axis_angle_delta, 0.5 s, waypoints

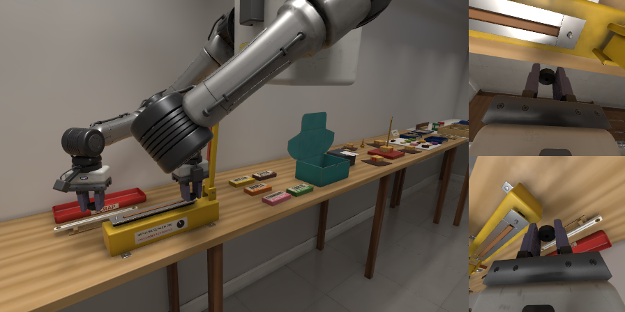R 498 -146 130, 0 0 -100, 96 -29 0, 27. L 235 -113 130, 0 -1 -100, -97 -24 0, 26. Base. Camera 414 623 461, -38 -88 -27, -92 39 1

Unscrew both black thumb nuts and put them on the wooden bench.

right position: 5.4 -2.5 -4.6; rotation: 0.00 -0.01 -1.00 30.0; gripper: 0.0
left position: 0.5 3.1 -6.9; rotation: 0.88 0.36 -0.31 0.1; gripper: 0.0
base: 0.0 0.0 0.0
